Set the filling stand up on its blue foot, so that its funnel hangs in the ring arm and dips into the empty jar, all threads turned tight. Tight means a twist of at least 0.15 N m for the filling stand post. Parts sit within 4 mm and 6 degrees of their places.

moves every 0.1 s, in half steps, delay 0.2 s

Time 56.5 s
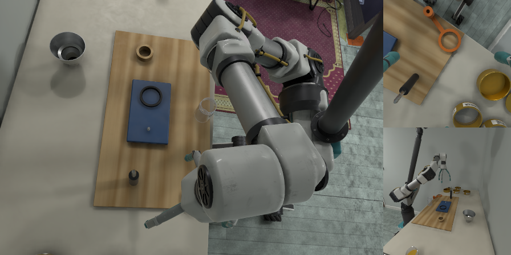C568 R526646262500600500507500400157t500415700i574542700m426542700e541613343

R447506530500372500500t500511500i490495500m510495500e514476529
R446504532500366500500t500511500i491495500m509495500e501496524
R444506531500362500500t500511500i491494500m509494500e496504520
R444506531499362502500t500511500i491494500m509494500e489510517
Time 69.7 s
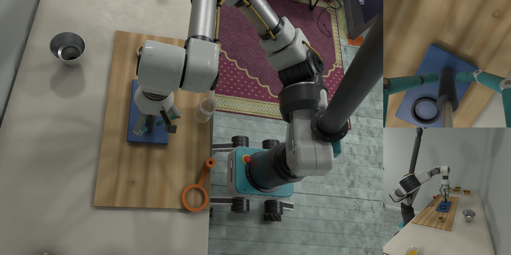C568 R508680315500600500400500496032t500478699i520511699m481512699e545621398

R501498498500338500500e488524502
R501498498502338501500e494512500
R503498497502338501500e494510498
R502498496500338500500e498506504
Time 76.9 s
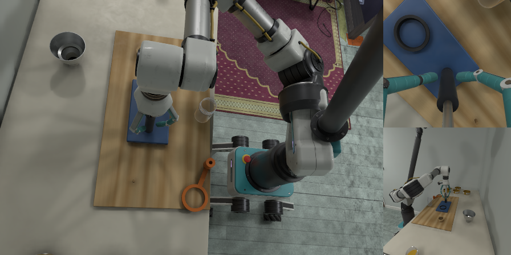C568 R508680315500600500550500413034t500476699i520512699m480511699e541628398

R503498499499338502500e500504504
R503498499500338500500e499504502
R501498498502338501500e500500500
R502498496502338501500e497506501
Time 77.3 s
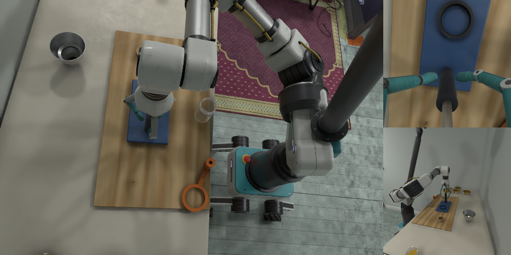C568 R508680315500600499596500471034t500476699i520512699m480511699e541628398

R502498496500338500500e497506501
R502498496500344500500t500501500i498499500m502499500e493516501
R503498499500374500500t500507500i496498500m504498500
R503498499500412500500t500509500
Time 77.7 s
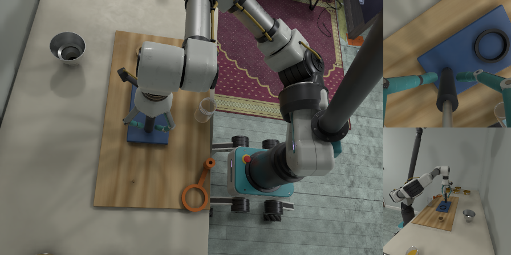C568 R508680315500600500585500553034t500476699i520511699m480511699e541628398

R503498499500450500500t500503500i496498500m503498500
Rt500498500i496498500m503498500
Rt500498500m504498500
Rt500507498i493496497m508496497
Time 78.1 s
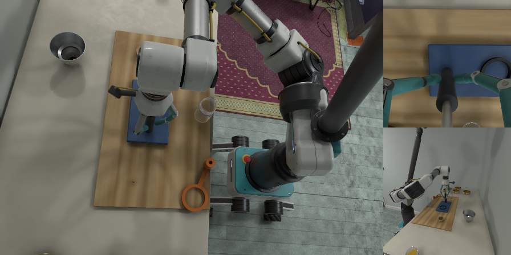C568 R508680315500600500550500587024t500481699i515509699m484509699e539631398

Rt500515495i484491493m516491493
Rt500520494i477487490m523487490
R502496496500504500500t500518494
R503496497500524500500e504494502
R503496499500552500500
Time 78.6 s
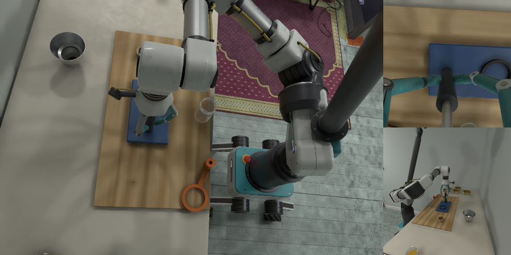C568 R508680315500600500549500587019t500484698i514508699m486508699e539631398

R503496499500590500500e514472502
R503496499500622500500
R503496497502642501500
R503496497502654501500
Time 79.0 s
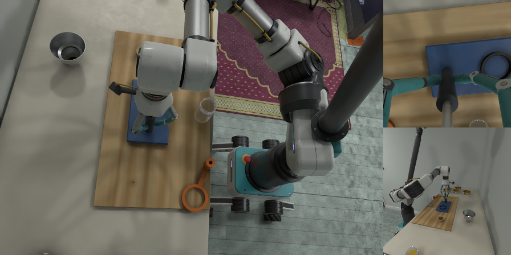C568 R508680315500600500566500575019t500484698i514508699m487508699e540629398

R503496497502658501500i477489490e529450499
R503496497499658502500
R503496497499658502500e536442497
R503498497499660502500
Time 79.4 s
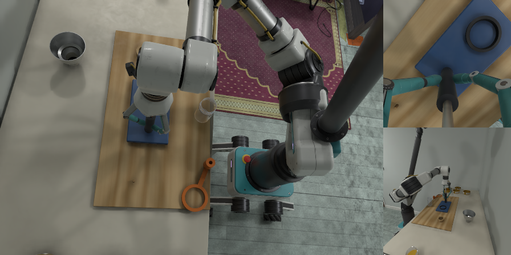C568 R508680315500600500600500497019t500484698i514508699m487508699e545620398

R503496497500660500500e534446490
R502496496500660500500e522464489
R502496496500660500500i476490490
R502496496500660500500e504494500
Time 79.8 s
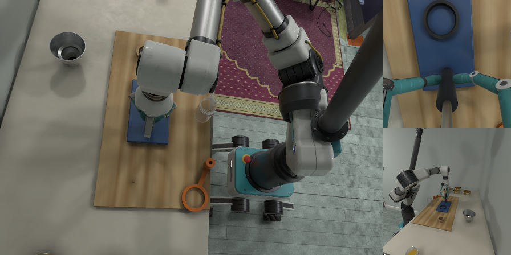C568 R508680315500600500564500423019t500484698i514508698m486508699e550612396

R502496496500660500500e503496499
R502496496500658500500e495508502
R502496496500658500500e492512503
R502496496500660500500e497506503
